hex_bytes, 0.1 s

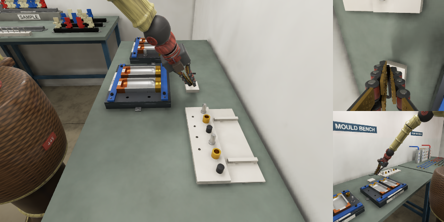R 98 401 633, 46 83 31, -87 49 -3, 5. Camera 481, 0 67 74, 100 1 0

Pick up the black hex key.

7D37A976B800800800FFF
